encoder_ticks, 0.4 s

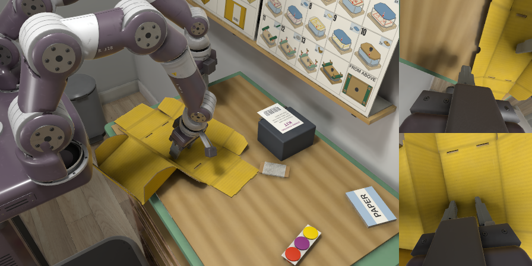R joints 2 25 57 80 44 36 -148, 382 -110 28, -12 41 -90, 96 28 0, 45. L joints -22 48 14 69 -2 46 -50, 532 3 110, 4 1 -100, -96 -28 -4, 0. Torso joints 758. Base. Camera 43 -857 814, 35 66 -67, 85 -52 -6
2072,2328,2695,2954,2551,2455,360,45,1796,2599,2213,2834,2025,2572,1476,0,758,0,0,2048

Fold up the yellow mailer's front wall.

2070,2337,2703,2944,2562,2446,349,44,1794,2662,2231,2806,2022,2520,1484,0,757,0,0,2048
